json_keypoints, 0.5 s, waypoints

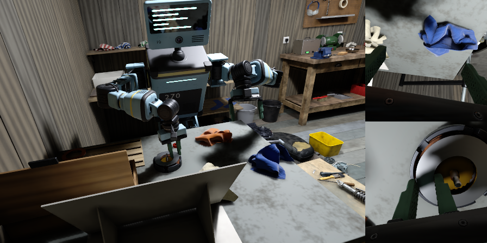R 569 -124 44, -1 5 -100, 19 -98 -5, 24. L 588 194 173, 52 -8 -85, 14 99 -1, 110. Base. Camera 1360 -221 558, -90 16 -42, 20 98 -7
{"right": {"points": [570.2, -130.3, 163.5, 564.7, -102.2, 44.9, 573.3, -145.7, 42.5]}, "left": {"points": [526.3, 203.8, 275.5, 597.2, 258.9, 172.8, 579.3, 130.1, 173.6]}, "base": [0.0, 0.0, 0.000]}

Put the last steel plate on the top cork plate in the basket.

{"right": {"points": [570.3, -130.1, 161.5, 567.1, -113.4, 42.2, 571.1, -134.1, 41.1]}, "left": {"points": [525.9, 204.4, 274.4, 596.4, 259.5, 171.4, 579.3, 130.7, 172.8]}}
